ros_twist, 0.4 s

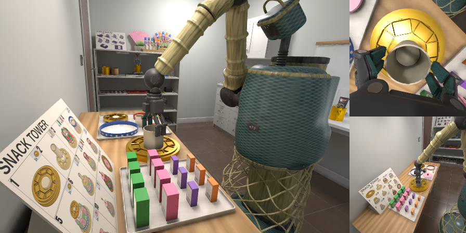R 596 -245 92, 0 0 -100, 0 100 0, 103. Camera 1007 442 400, -58 -76 -29, -80 60 5

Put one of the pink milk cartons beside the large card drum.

twist: {linear: {x: 0.030, y: 0.049, z: 0.088}, angular: {x: 0.00, y: 0.00, z: 0.38}}
gripper: {position: 0.090}
